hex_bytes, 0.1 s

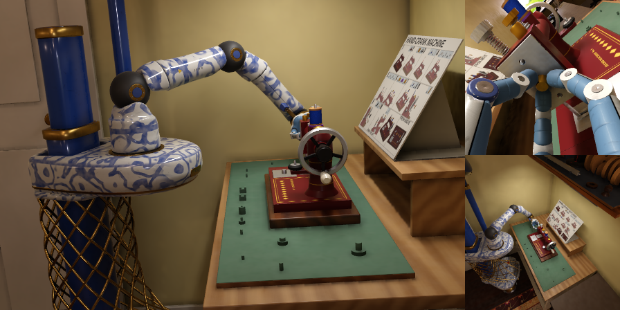R 198 320 1559, -3 -1 -100, -28 96 -1, 12, tips 0 -14 147, 12 7 147, -12 8 147. Base. Camera 482, -2 23 97, 100 7 0

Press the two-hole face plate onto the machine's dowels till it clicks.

800800800800800800E078007F18008118117FC7EF8117FC800800800
